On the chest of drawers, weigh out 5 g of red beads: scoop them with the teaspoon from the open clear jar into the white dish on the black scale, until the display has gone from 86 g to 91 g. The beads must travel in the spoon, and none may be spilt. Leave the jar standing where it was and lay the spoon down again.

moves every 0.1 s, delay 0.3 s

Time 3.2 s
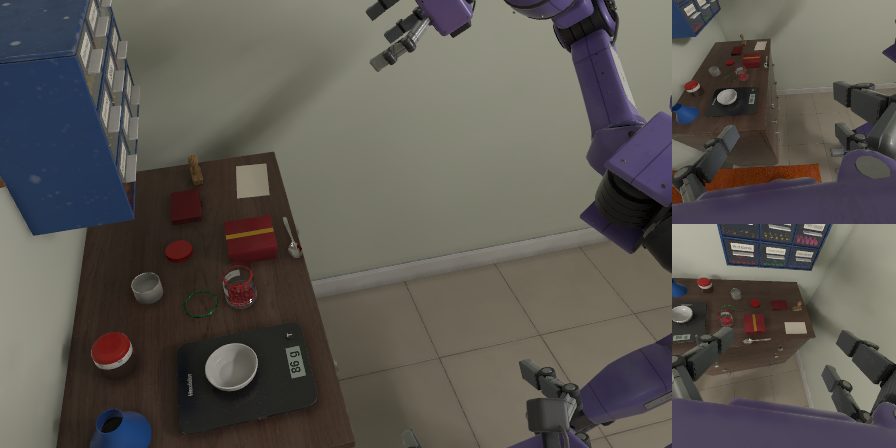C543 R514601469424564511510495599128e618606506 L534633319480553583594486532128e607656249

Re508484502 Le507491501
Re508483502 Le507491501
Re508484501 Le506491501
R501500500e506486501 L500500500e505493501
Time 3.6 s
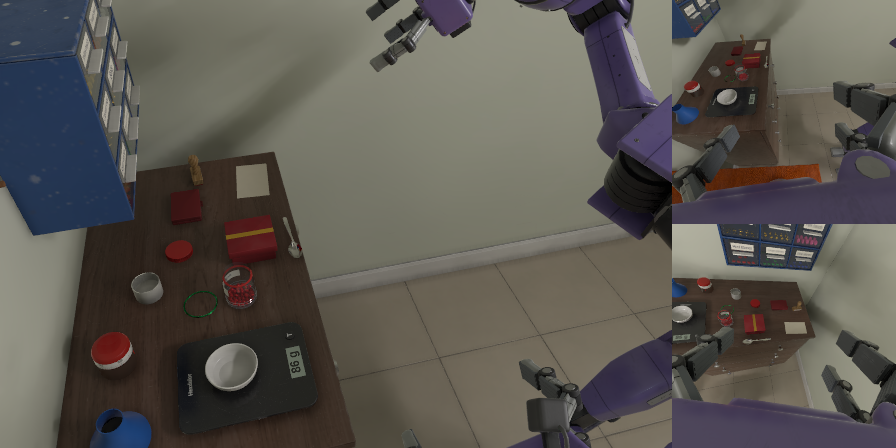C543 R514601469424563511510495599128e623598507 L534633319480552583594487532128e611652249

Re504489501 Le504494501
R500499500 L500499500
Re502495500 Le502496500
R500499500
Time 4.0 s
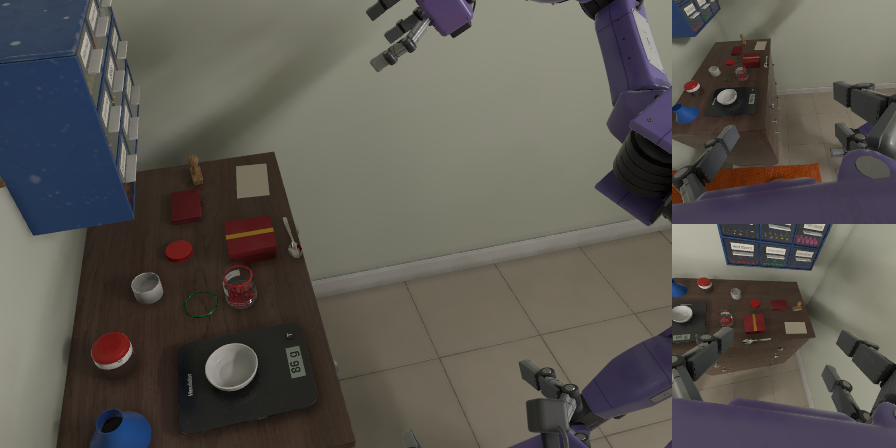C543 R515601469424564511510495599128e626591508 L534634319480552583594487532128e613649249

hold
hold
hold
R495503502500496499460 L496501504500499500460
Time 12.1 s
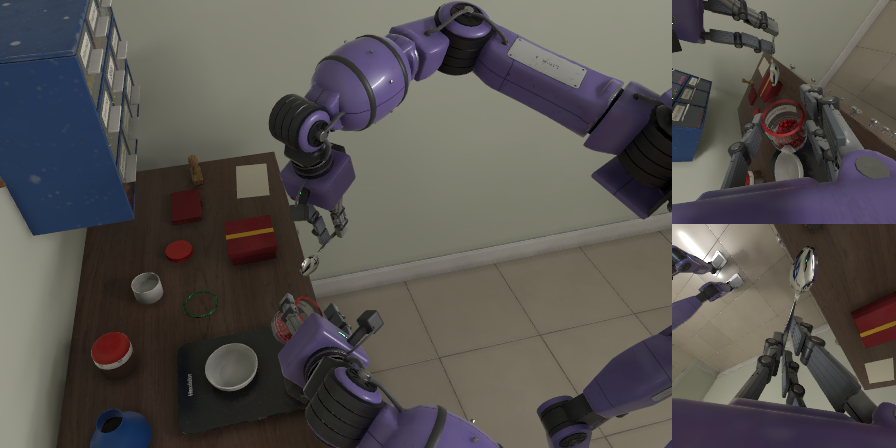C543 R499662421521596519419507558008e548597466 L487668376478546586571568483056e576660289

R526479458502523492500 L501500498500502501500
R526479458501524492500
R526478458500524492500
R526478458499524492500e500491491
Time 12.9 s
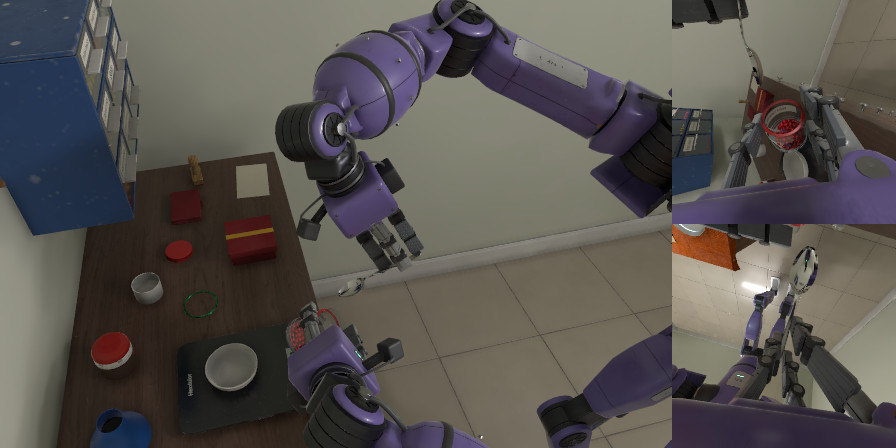C543 R522643384550587499481512597008e544589451 L493666369488549586558574466056e577658286

R500495482498512496500
R494500490499507498500
R492503497
R495503500
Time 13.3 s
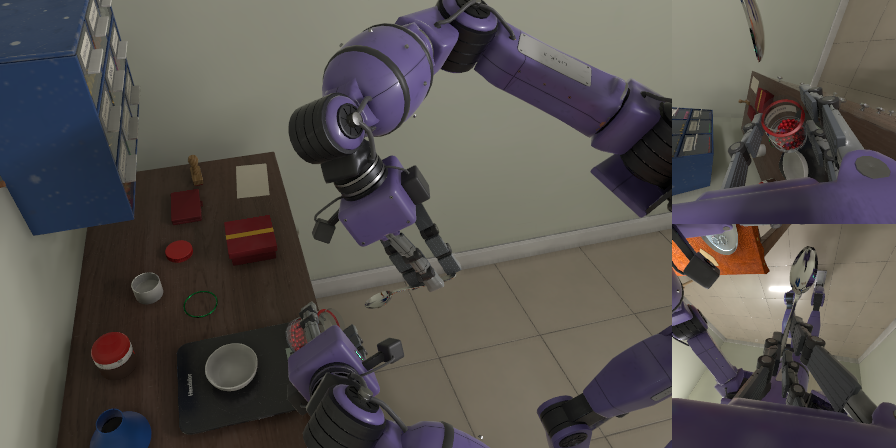C543 R530636369555581483511514598008e544587449 L493666369487549586558574466056e577658286

hold
hold
hold
hold
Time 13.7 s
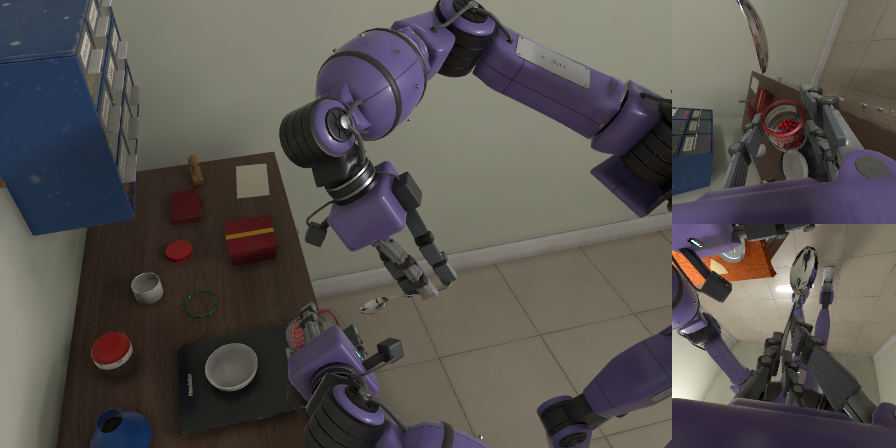C543 R528636367556580479517514597008e543588448 L493666369487549586558574466056e577658286

hold
hold
hold
hold
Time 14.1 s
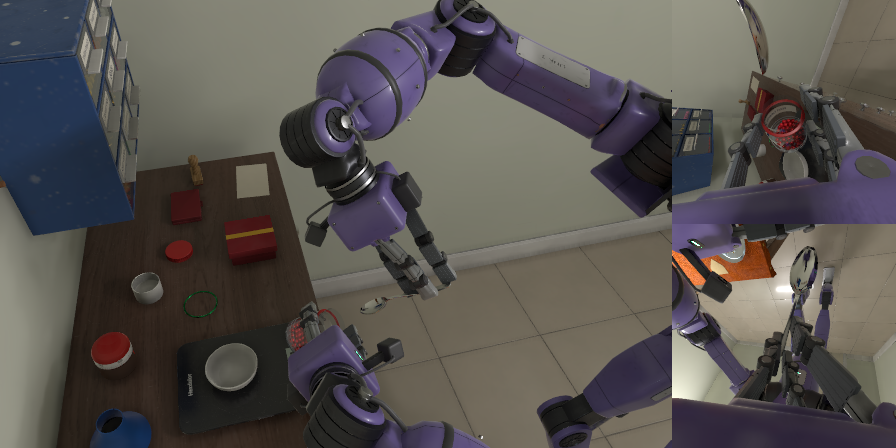C543 R527636367556580479517514597008e543588448 L493666369487549586558574466056e577658286

hold
hold
hold
hold
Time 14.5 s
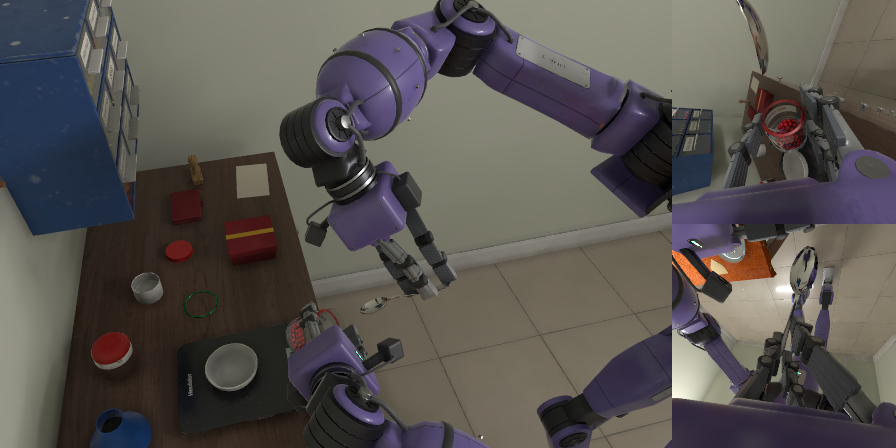C543 R527636367556580479517514597008e543588448 L493666369487549586558574466056e577658286

hold
hold
hold
hold
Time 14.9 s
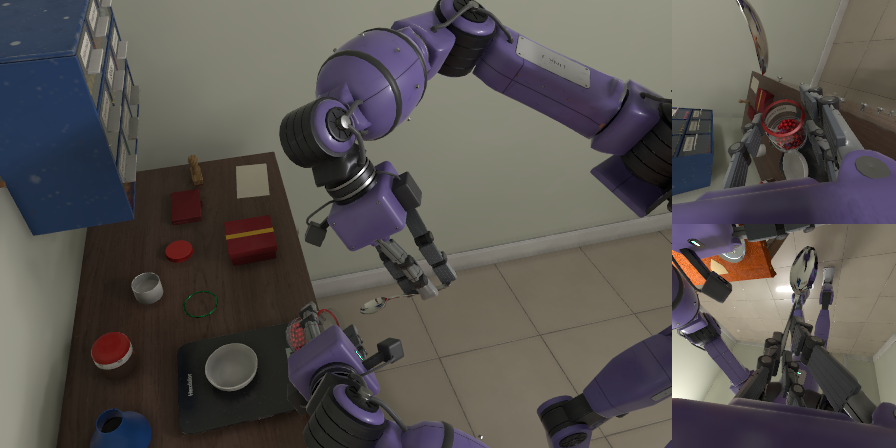C543 R527636367556580479517514597008e543588448 L493666369487549586558574466056e577658286

hold
hold
hold
hold
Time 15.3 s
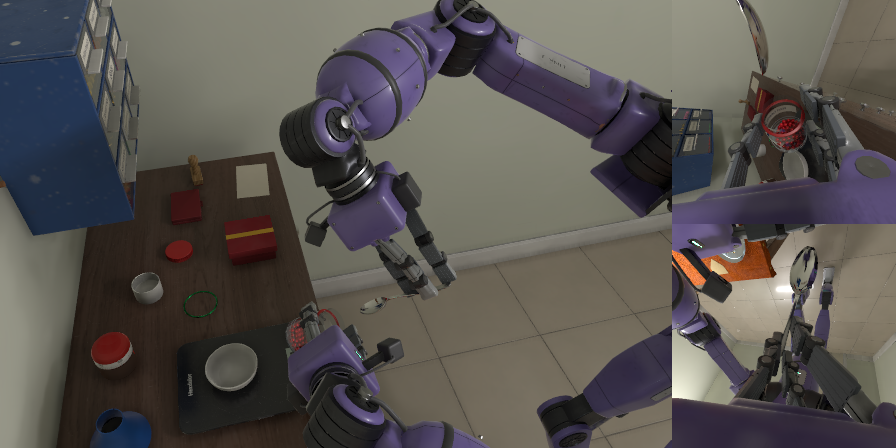C543 R527636367556580479517514597008e543588448 L493666369487549586558574466056e577658286

hold
hold
hold
hold
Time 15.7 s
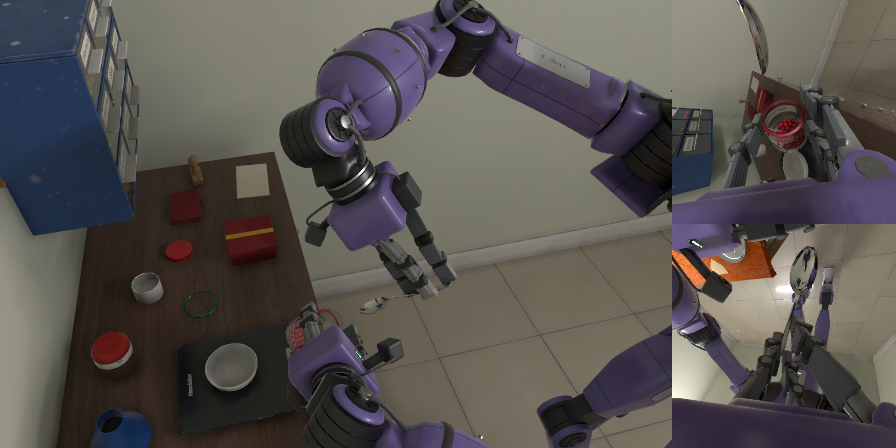C543 R527636367556580479517514597008e543588448 L493666369487549586558574466056e577658286

hold
hold
hold
hold
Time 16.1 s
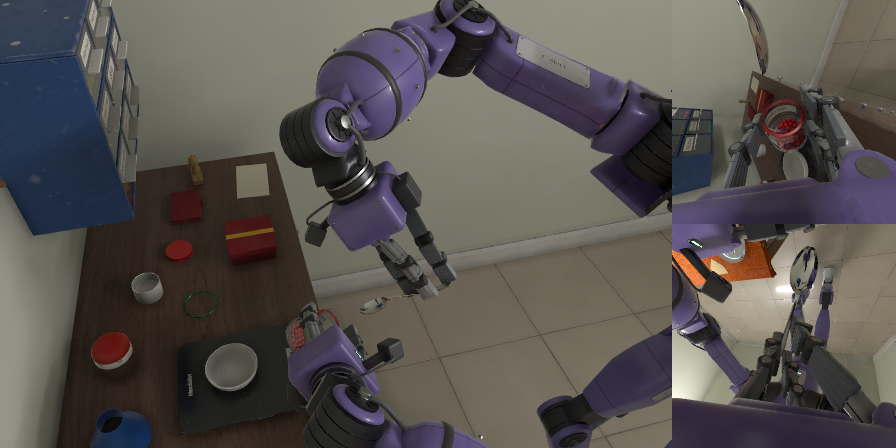C543 R527636367556580479517514597008e543588448 L493666369487549586558574466056e577658286

hold
hold
hold
hold
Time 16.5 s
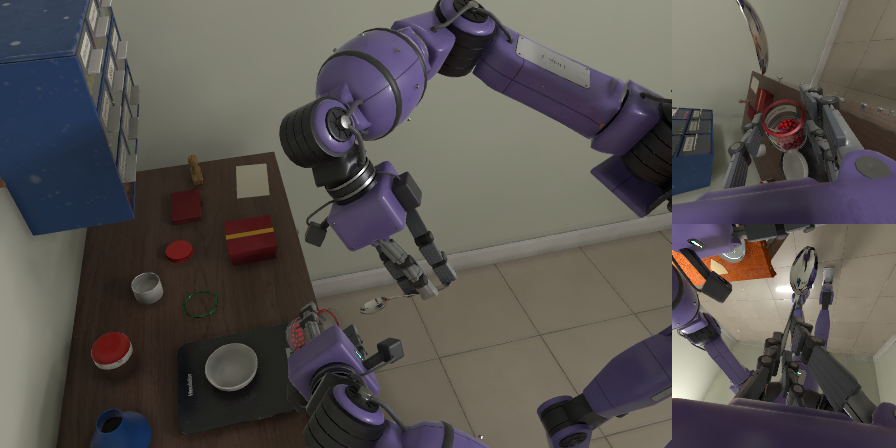C543 R527636367556580479517514597008e543588448 L493666369487549586558574466056e577658286

hold
hold
hold
hold
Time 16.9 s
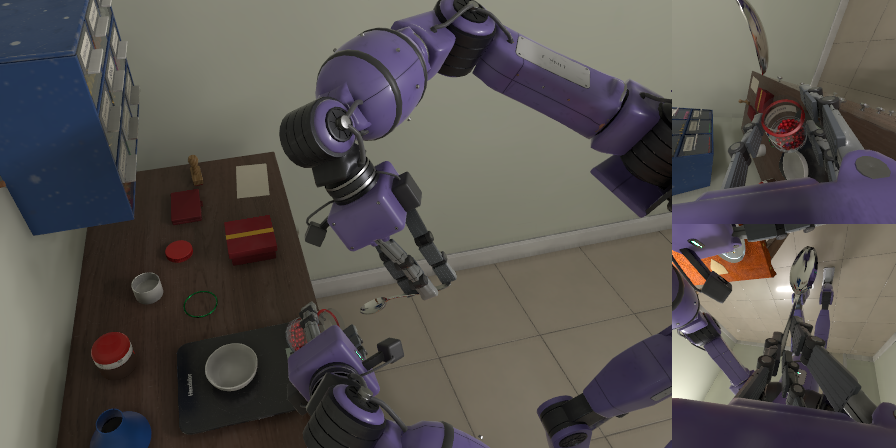C543 R527636367556580479517514597008e543588448 L493666369487549586558574466056e577658286

hold
hold
hold
hold
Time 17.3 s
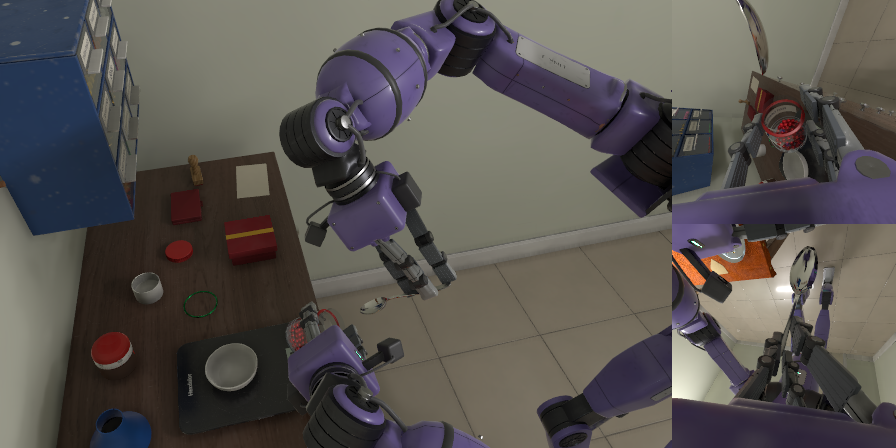C543 R527636367556580479517514597008e543588448 L493666369487549586558574466056e577658286

hold
hold
hold
hold
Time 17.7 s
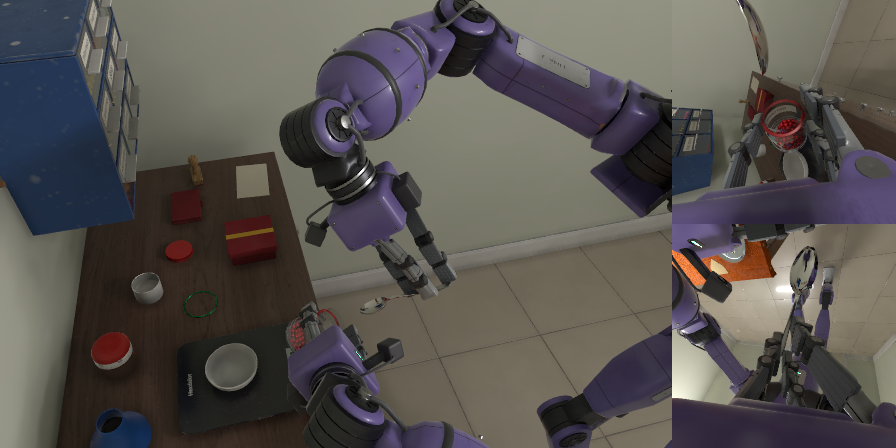C543 R527636367556580479517514597008e543588448 L493666369487549586558574466056e577658286

hold
hold
hold
hold
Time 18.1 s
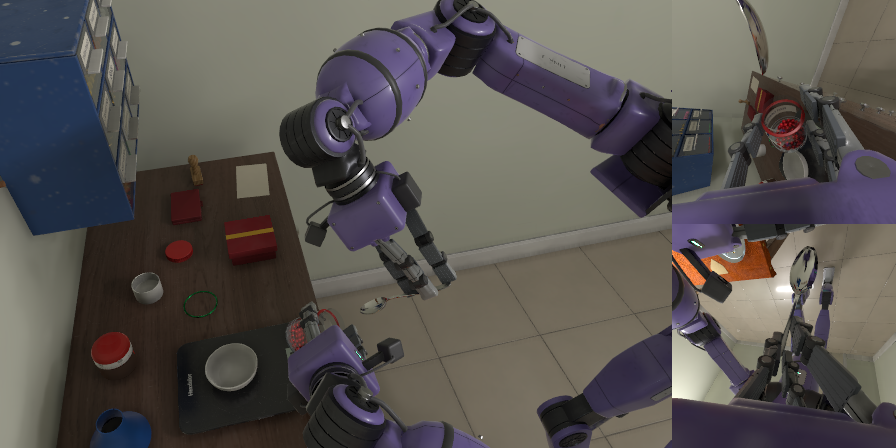C543 R527636367556580479517514597008e543588448 L493666369487549586558574466056e577658286

hold
hold
hold
hold
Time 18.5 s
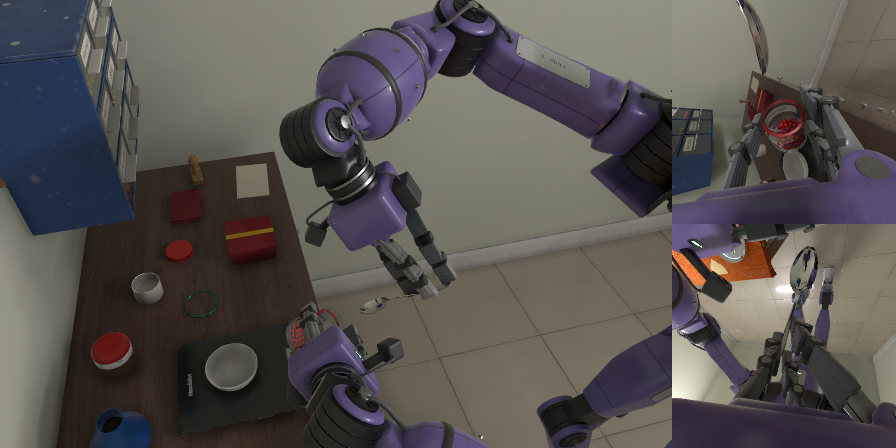C543 R527636367556580479517514597008e543588448 L493666369487549586558574466056e577658286

hold
hold
hold
hold
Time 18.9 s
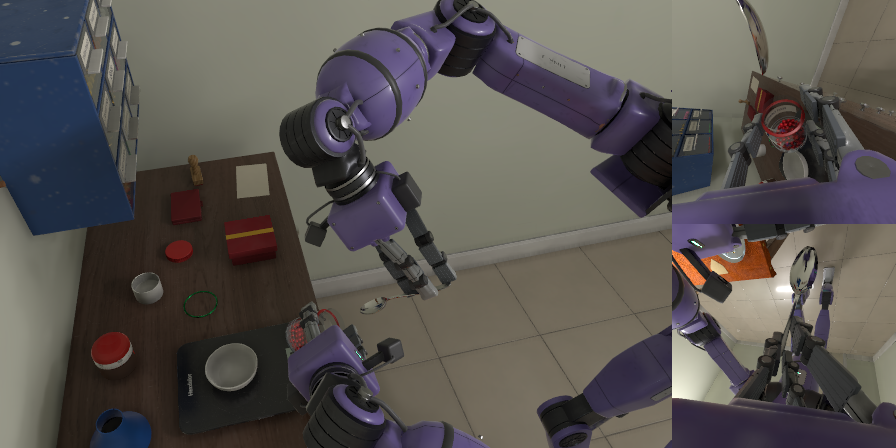C543 R527636367556580479517514597008e543588448 L493666369487549586558574466056e577658286

hold
hold
hold
hold
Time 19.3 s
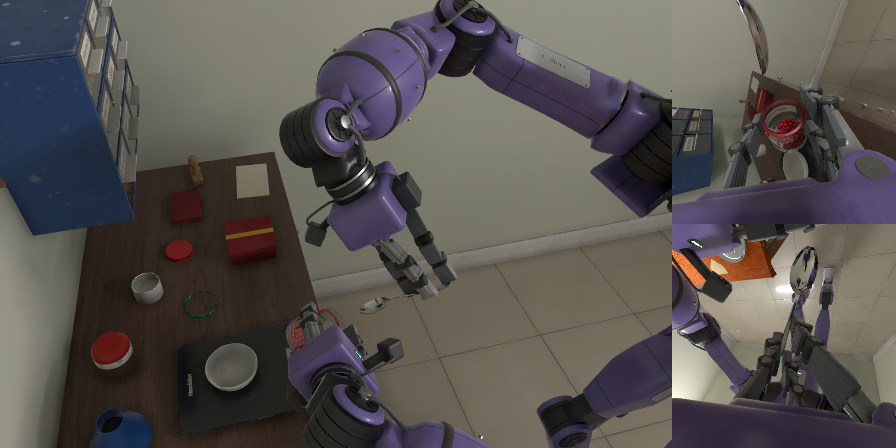C543 R527636367556580479517514597008e543588448 L493666369487549586558574466056e577658286

hold
hold
hold
hold
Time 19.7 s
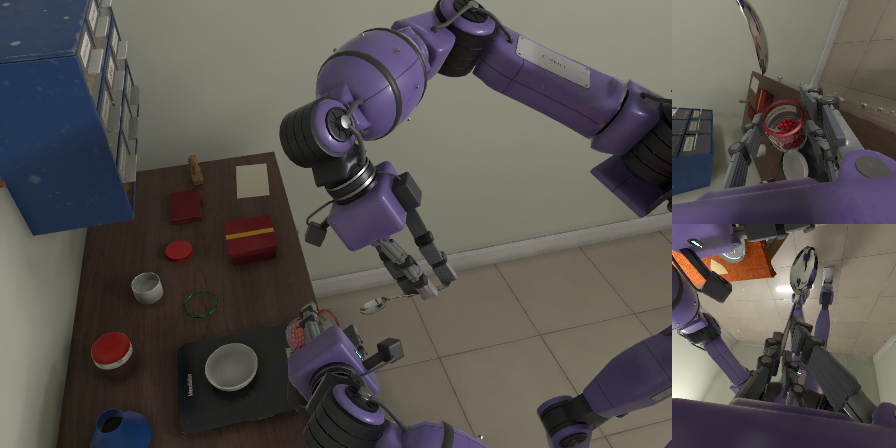C543 R527636367556580479517514597008e543588448 L493666369487549586558574466056e577658286

hold
hold
hold
hold
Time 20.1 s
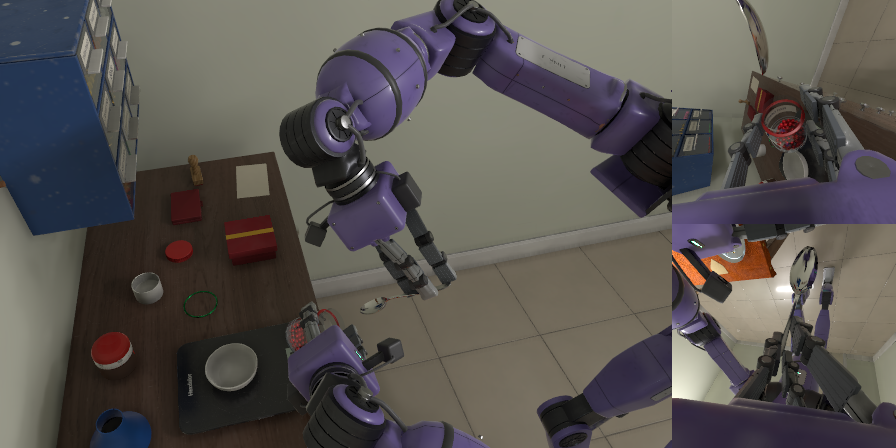C543 R527636367556580479517514597008e543588448 L493666369487549586558574466056e577658286

hold
hold
hold
hold
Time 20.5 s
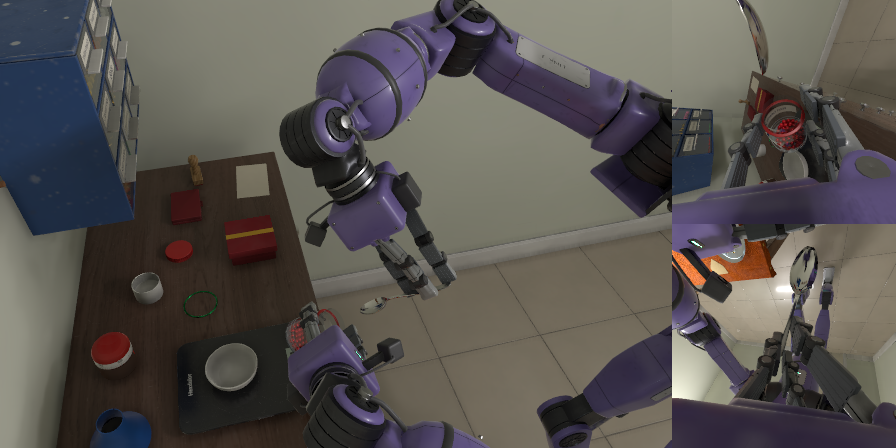C543 R527636367556580479517514597008e543588448 L493666369487549586558574466056e577658286

hold
R499503500 L503500500500500501500
R498508500499500499500 L506500499500500502500
R496514500 L508501498500500503500
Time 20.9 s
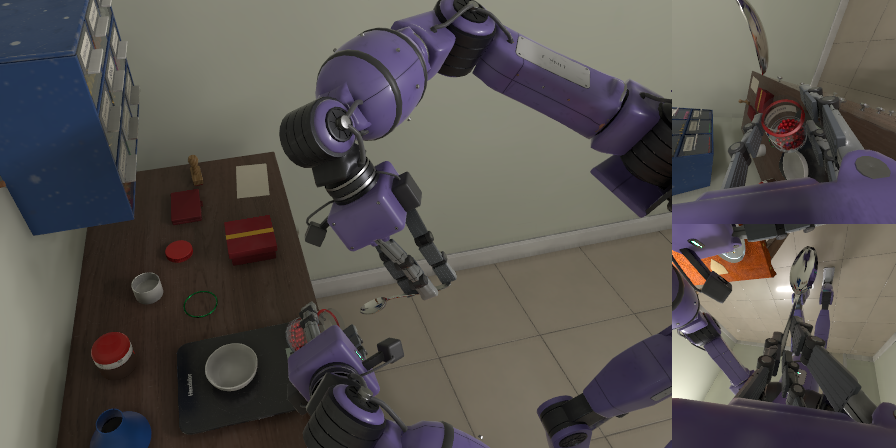C543 R527636367556580479517514597008e543588448 L493666369487549586558574466056e577658286

R494518500 L510501499501500504500
R491519501500501499500 L511501499501500503500
R489519501 L509501498501500502500
R487519502 L506501499
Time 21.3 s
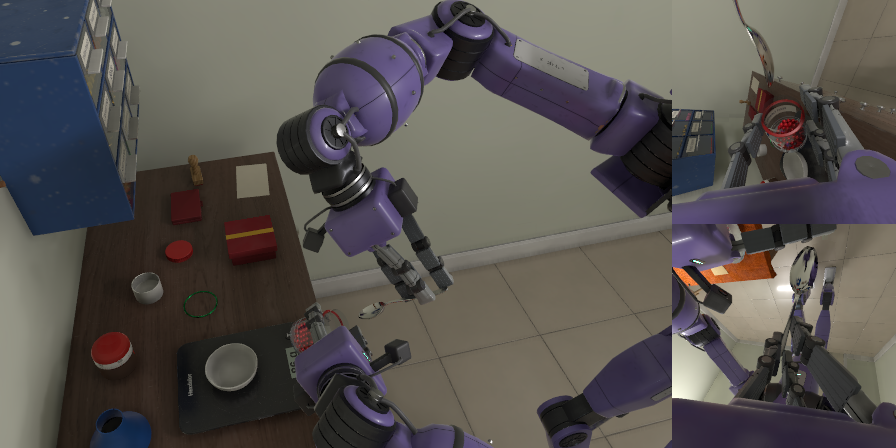C543 R526640367556580478517515597008e542590448 L495666369486549586556576466056e579659284

R486518502 L503500500
R487517502 L501500500
R490515502 L501500500
R491513501500500501500
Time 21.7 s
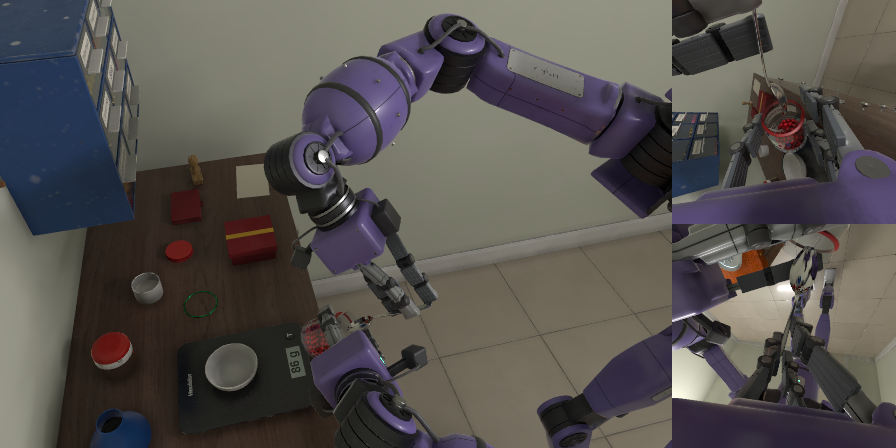C543 R522648367557579477518515597008e540595446 L499667368484547587553578467056e582662281

R491511501500500502500 L501501500500500501500
R494512501501500505500e500498499 L501502500500500505500
R498512500501500508500e503493505 L502503499501500508500
R503513500502500513500 L503504499502500512500
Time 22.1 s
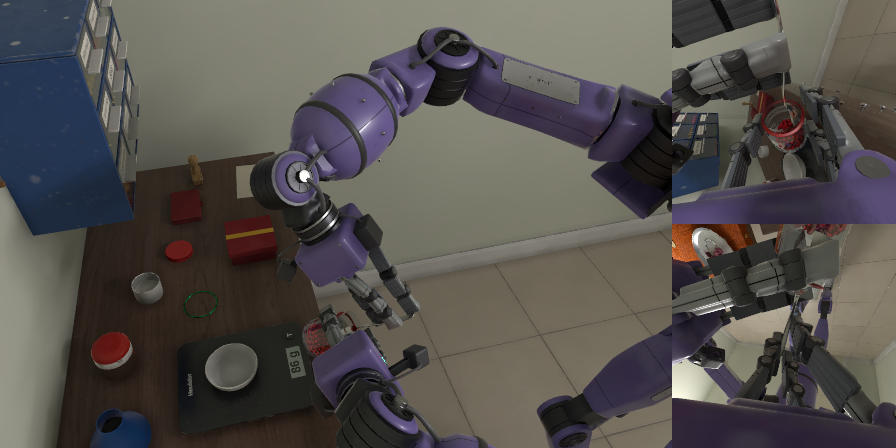C543 R517655368557579477518515597008e539599443 L500667368484547587553578467056e583662281

R505515499502500517500 L503506500502500516500
R506517499502500518500 L504508500502500518500
R505517500503500518500 L503507500503500518500
R503517500503500518500 L502507499503500517500
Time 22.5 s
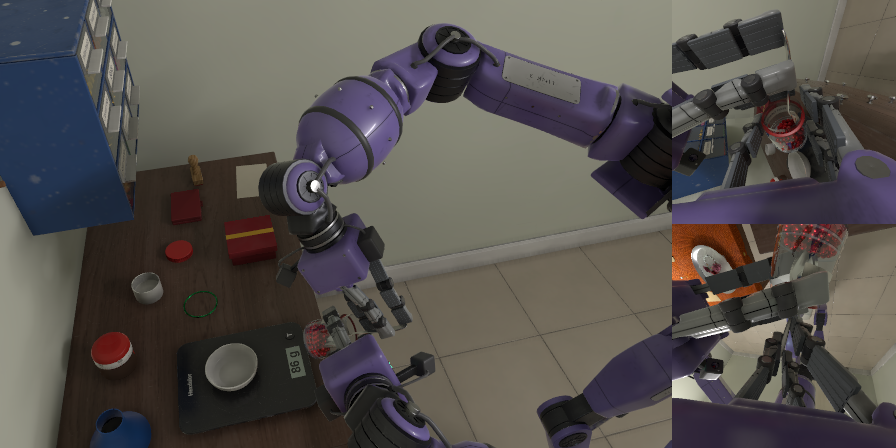C543 R515661368547586479516515598008e540597446 L500668368479544587543584468056e586666279

R502517500502500517500 L502507499503500515500
R502514500502500515500 L502506500502500512500
R502510500502501514500 L501505501501500509500
R501506499501500513500 L500502500501500506500
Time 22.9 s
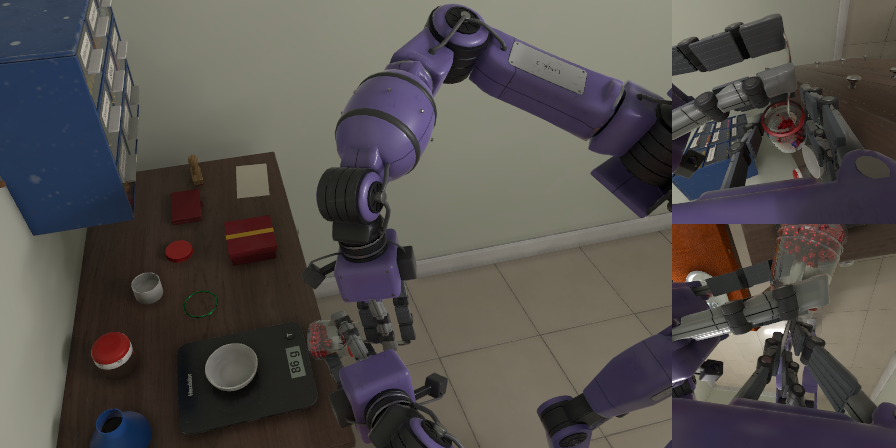C543 R518669368521596483511515598008e543592451 L502672368468533589518594471056e594675278

R501504500501500510500 L501501500
R501501500499500507500e504493503
R502498500497500504500 L500500500
R503494500494500499500 L499499500499500496500
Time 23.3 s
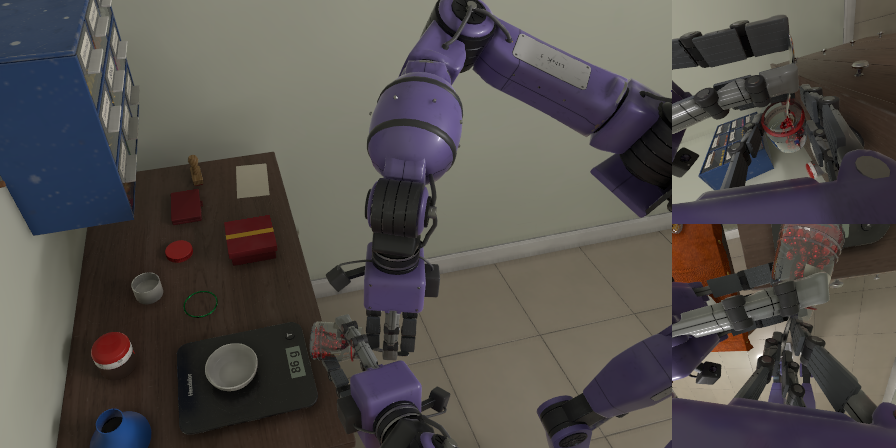C543 R518674368499599485508515599008e545589453 L502673368463526589504596473056e598681279

R503491500493500495500 L499497500499500494500
R503492500499500494500 L499497500499500494500
R504495499506500495500 L498497500499500494500
R504497497512500498500 L497498499499500495500
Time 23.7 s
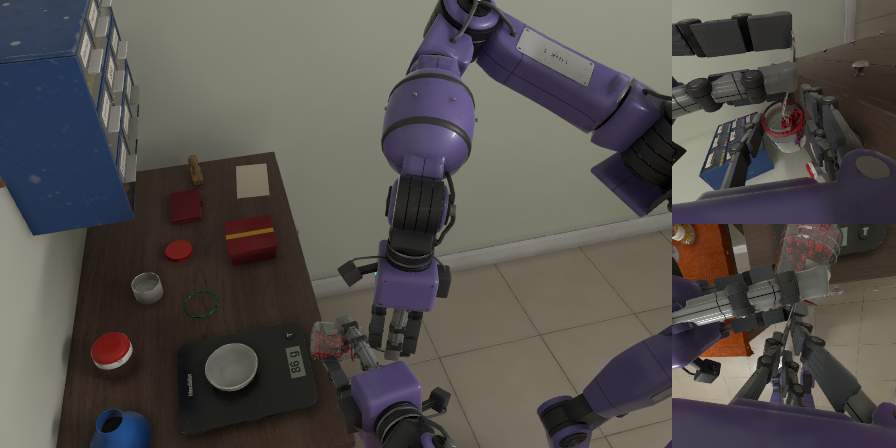C543 R519673367493598480507520598008e547587457 L502673368464527589506596473056e598680279

R504499498514499501500 L496499500499500497500
R505501499509500504500 L494501501500500498500
R506502500501500505500 L493501502500500498500
R508501500496499506500 L492501502500500498500
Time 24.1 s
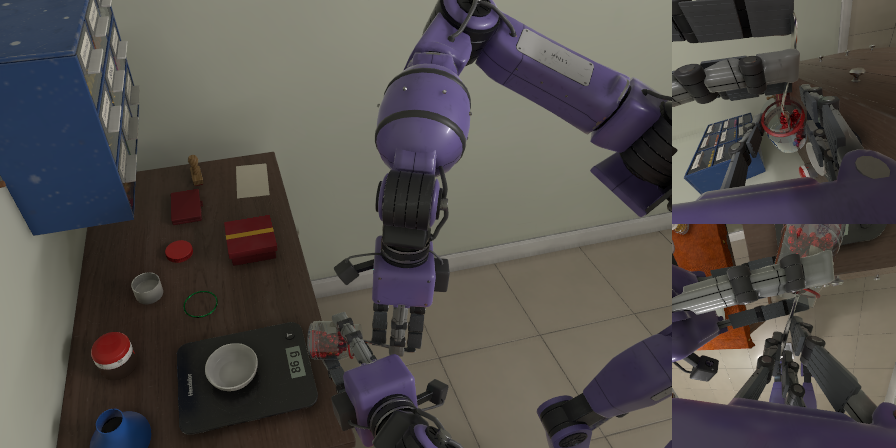C543 R521671367499599487509513599008e545586452 L501672368467532589515595472056e595676279

R510500500494499507500 L491502502
R511497499495500506500 L489502501500500498500
R512495498497500503500 L488500502
R510495498499500502500e504492501 L490500502499499498500
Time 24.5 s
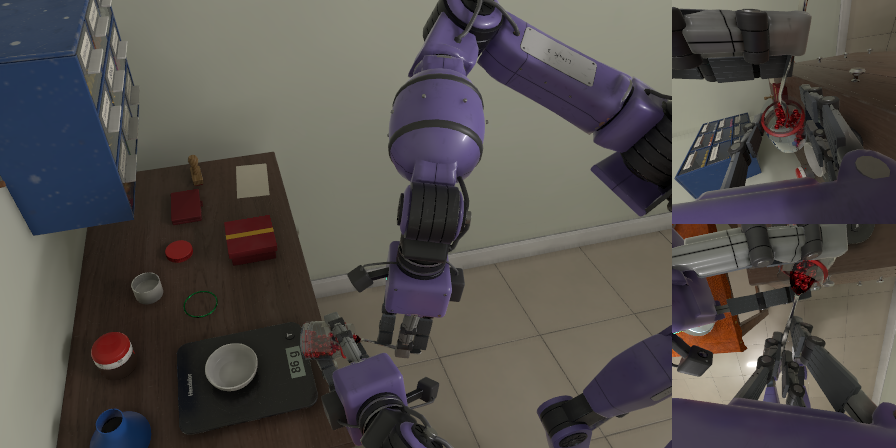C543 R524671367492599492507509599008e546584450 L498673369468533589518594472056e592675280

R508496499500500502500 L492501501
R506496499 L495500500
L498500500
L499500500
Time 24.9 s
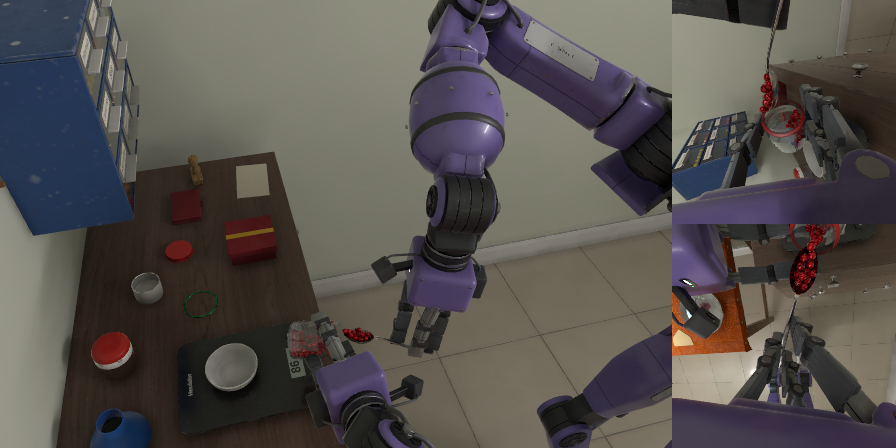C543 R528670366485598487507514599008e548582453 L493673369469534589521594471056e588673283

R500500500
hold
hold
R498501500 L499500492501499497500
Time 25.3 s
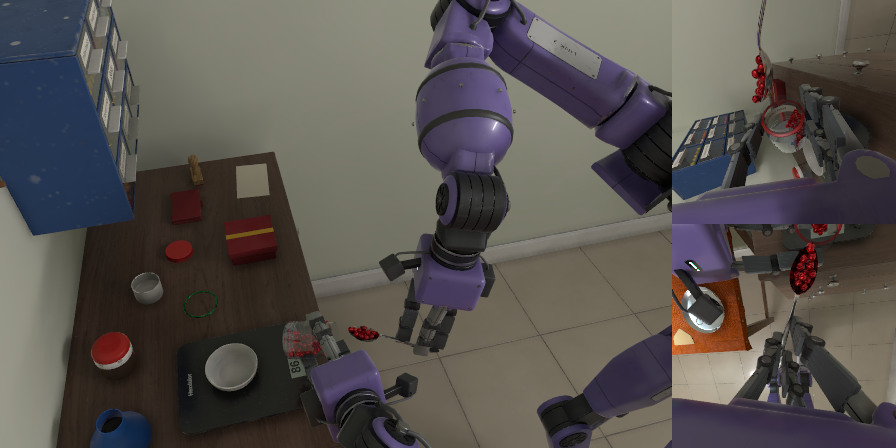C543 R530668366484598487506514599008e548581453 L492673369468535588521593471056e587673284

R495502500 L497499482502498493500
R491503500 L496499471504497489500
R487504500 L495498465505495487500
R481506500 L495498469505495487500
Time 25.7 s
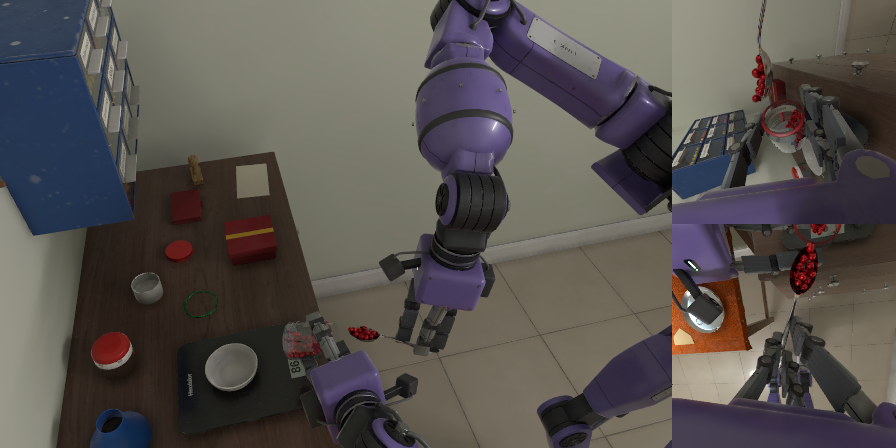C543 R530669366484598487506514599008e548581453 L492673368468535588523593472056e587672284

R477507500 L497498477504496488500
R473508500 L498499487503496490500
R471508500500500501500 L498499492503496491500
R471509500e495506492 L499499493503497492500
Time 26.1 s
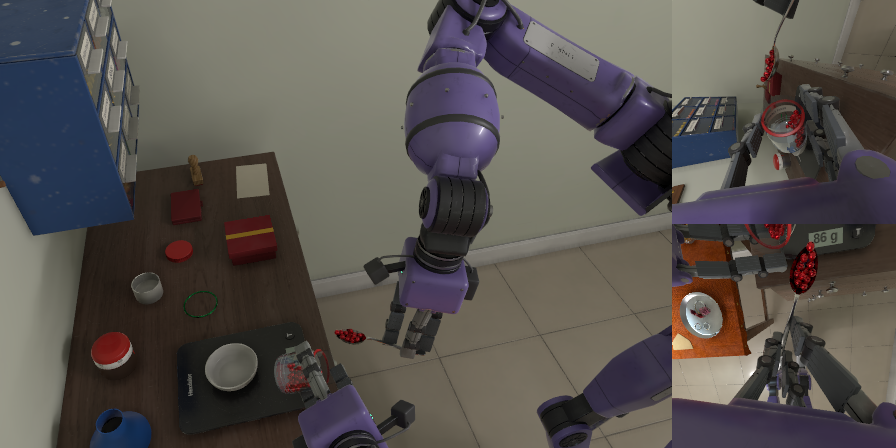C543 R524670366485598487506514599008e547583453 L490673355469534589541589480056e589670280

R471509500 L499499493503497492500
R471508500 L499500493503497492500
R471508500 L499500494502497492500
R470509500 L499500494502497492500
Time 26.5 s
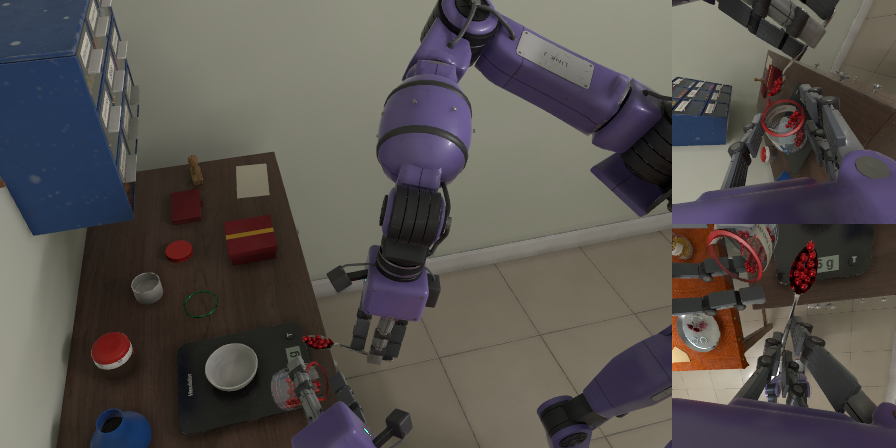C543 R511674366485598487506514599008e544587450 L489672350469534589555583487056e589668278

R470509500 L499499493503497492500
R471509500 L499500493503497492500
R471509500 L499500493503496492500
R472509500 L499500494503496491500
